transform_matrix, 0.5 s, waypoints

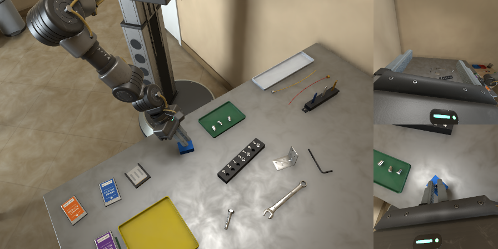R 356 -593 51, 50 0 -87, 1 -100 0, 10. L 423 -104 547, 70 -72 -7, -72 -69 -3, 110. Camera 637 -1060 862, -30 52 -80, 92 38 -9
right matrix: 0.869 0.013 0.495 0.356 0.013 -1.000 0.003 -0.593 0.495 0.003 -0.869 0.051; gripper: 0.010
left matrix: 0.024 -0.718 0.695 0.423 -0.075 -0.695 -0.715 -0.104 0.997 -0.035 -0.070 0.547; gripper: 0.110

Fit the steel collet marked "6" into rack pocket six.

right matrix: 0.856 0.167 0.490 0.430 0.148 -0.986 0.078 -0.573 0.496 0.005 -0.868 0.081; gripper: 0.000
left matrix: 0.024 -0.718 0.695 0.423 -0.074 -0.695 -0.715 -0.103 0.997 -0.034 -0.070 0.547
